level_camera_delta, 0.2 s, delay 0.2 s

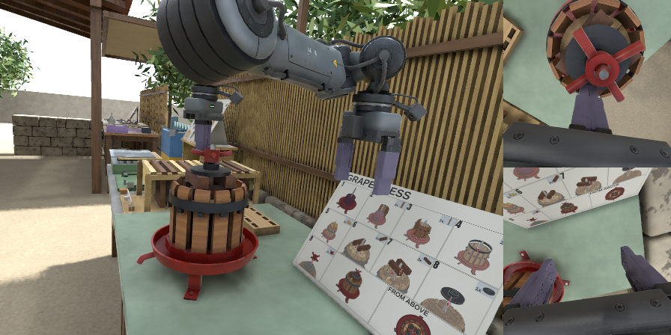R 208 98 513, 0 100 0, 35 0 -94, 94. L -119 94 729, 1 100 -1, -53 0 -85, 0. Base. Camera 396, 2 18 98, 100 -9 0

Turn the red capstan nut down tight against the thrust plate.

R500500500500500500500 L561500495500500500505 B500500500
